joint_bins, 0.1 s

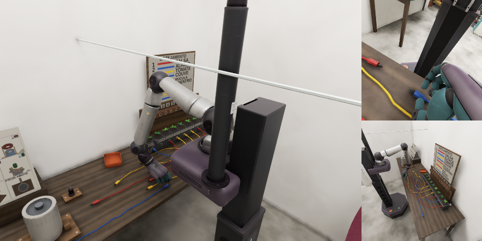R joints 0 77 19 95 144 -57 43, 346 24 44, 4 -30 -95, -99 -13 0, 10, tips 18 29 107, 18 65 108, 6 44 74, -10 41 66, -21 39 60. Torso joints 830. Base. Camera -363 619 834, 64 -64 -43, -69 -72 3

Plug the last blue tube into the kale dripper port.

130 129 132 128 127 128 134 27 128 128 128 128 128 128 128 128 128 128 128 128 128 128 128 128 128 128 128
